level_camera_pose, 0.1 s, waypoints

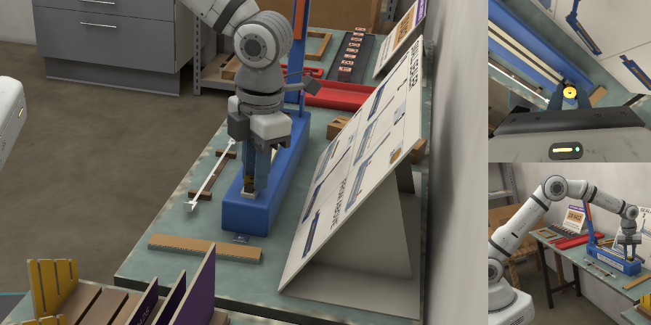R 36 509 899, -1 100 1, 50 1 -86, 24. Base. Camera 592, 2 47 88, 100 -4 0
R509627475499600501550501414024 B500500500

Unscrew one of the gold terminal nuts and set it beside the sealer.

R509627475500600501576501435000
